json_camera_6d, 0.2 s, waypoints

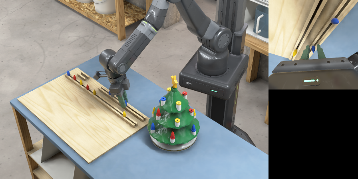R -43 55 1941, 24 78 58, 21 -62 75, 26. Base. Camera 1298, -4 -78 -63
{"arm": {"position": [-0.043, 0.055, 1.941], "rotation": [-0.947, 0.057, 0.315, 0.213, -0.621, 0.755], "gripper": 0.026}, "base": [0.000, 0.000, 0.000]}

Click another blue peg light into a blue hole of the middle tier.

{"arm": {"position": [-0.043, 0.055, 1.941], "rotation": [-0.947, 0.057, 0.315, 0.214, -0.621, 0.754], "gripper": 0.000}, "base": [0.000, 0.000, 0.000]}
